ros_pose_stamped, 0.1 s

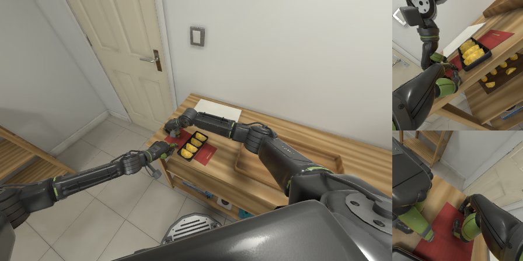R 573 0 -2, 2 2 -100, 70 71 3, 10, tips 18 34 105, 16 72 110, 6 44 64, -10 42 57, -21 41 52. L 464 38 -12, 21 -22 -95, -66 69 -31, 0, tips 32 -78 94, 29 -110 121, 5 -40 64, -10 -38 59, -22 -38 54. Base. Head -14 50. Camera 98 -18 593, 62 -16 -77, -24 -97 0
right_pose: {position: {x: 0.5733, y: 0.0000, z: -0.0021}, orientation: {x: 0.378, y: 0.926, z: 0.014, w: 0.005}}
right_gripper: {position: 0.0096}
right_thumb: {thumb_x: 0.0176, thumb_y: 0.0338, thumb_z: 0.1047}
right_index: {index_x: 0.0163, index_y: 0.0723, index_z: 0.1096}
right_middle: {middle_x: 0.0065, middle_y: 0.0444, middle_z: 0.0643}
right_ring: {ring_x: -0.0104, ring_y: 0.0419, ring_z: 0.0573}
right_little: {little_x: -0.0215, little_y: 0.0410, little_z: 0.0522}
left_pose: {position: {x: 0.4642, y: 0.0384, z: -0.0117}, orientation: {x: -0.367, y: 0.917, z: -0.145, w: 0.057}}
left_gripper: {position: 0.0000}
left_thumb: {thumb_x: 0.0323, thumb_y: -0.0781, thumb_z: 0.0945}
left_index: {index_x: 0.0290, index_y: -0.1095, index_z: 0.1208}
left_middle: {middle_x: 0.0054, middle_y: -0.0401, middle_z: 0.0636}
left_ring: {ring_x: -0.0100, ring_y: -0.0377, ring_z: 0.0588}
left_little: {little_x: -0.0221, little_y: -0.0376, little_z: 0.0543}
base: {forward: 0.0000, left: 0.0000, turn_left: 0.000}
head: {pan: -0.243, tilt: 0.872}

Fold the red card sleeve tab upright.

right_pose: {position: {x: 0.5712, y: 0.0003, z: -0.0003}, orientation: {x: 0.374, y: 0.927, z: 0.013, w: 0.004}}
right_gripper: {position: 0.0000}
right_thumb: {thumb_x: 0.0180, thumb_y: 0.0340, thumb_z: 0.1051}
right_index: {index_x: 0.0177, index_y: 0.0627, index_z: 0.1064}
right_middle: {middle_x: 0.0065, middle_y: 0.0444, middle_z: 0.0642}
right_ring: {ring_x: -0.0106, ring_y: 0.0419, ring_z: 0.0573}
right_little: {little_x: -0.0206, little_y: 0.0401, little_z: 0.0528}
left_pose: {position: {x: 0.4655, y: 0.0432, z: -0.0197}, orientation: {x: -0.376, y: 0.916, z: -0.127, w: 0.056}}
left_thumb: {thumb_x: 0.0322, thumb_y: -0.0780, thumb_z: 0.0944}
left_index: {index_x: 0.0240, index_y: -0.0985, index_z: 0.1238}
left_middle: {middle_x: 0.0054, middle_y: -0.0397, middle_z: 0.0635}
left_ring: {ring_x: -0.0101, ring_y: -0.0371, ring_z: 0.0587}
left_little: {little_x: -0.0217, little_y: -0.0377, little_z: 0.0549}
base: {forward: -0.0001, left: -0.0002, turn_left: 0.000}
head: {pan: -0.241, tilt: 0.872}
